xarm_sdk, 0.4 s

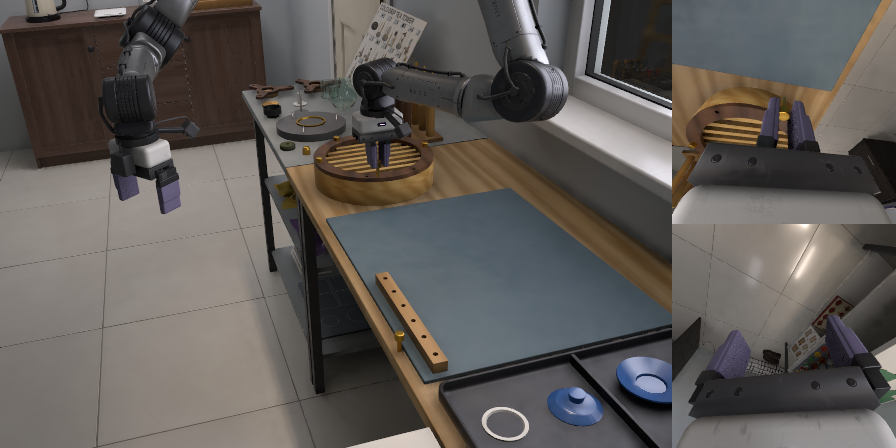R 558 -85 198, 0 0 -100, 0 100 0, 94. L 104 99 139, 0 0 -100, 77 -64 0, 14. Base. Camera 1213 772 669, -72 -51 -46, -56 83 -4
right.set_servo_cartesian([558.4, -85.2, 198.3, -180.0, 0.0, 180.0])
right.set_gripper_position(850)
left.set_servo_cartesian([103.6, 98.6, 139.4, -180.0, 0.0, 50.4])
left.set_gripper_position(129)
base.move(0.0, 0.0, 0.0)

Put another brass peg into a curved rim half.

right.set_servo_cartesian([558.1, -85.2, 198.1, -180.0, 0.0, 180.0])
left.set_servo_cartesian([58.2, 40.3, 132.8, -180.0, 0.0, 50.4])
left.set_gripper_position(0)
base.move(0.0, -0.1, 0.0)
